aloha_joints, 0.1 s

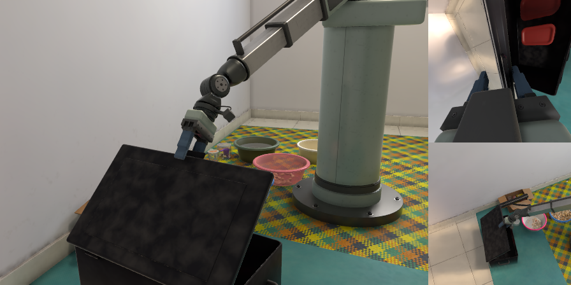R joints 27 64 176 176 22 -26 59, 868 -375 456, 63 -13 -76, -75 16 -64, 53. Camera 1698 34 766, -89 -36 -28, -36 93 -3
[0.470, 1.112, 0.176, 0.176, 0.384, -0.457, 1.023, 0.56]

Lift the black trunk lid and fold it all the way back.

[0.456, 1.164, 0.186, 0.186, 0.335, -0.500, 1.085, 0.56]
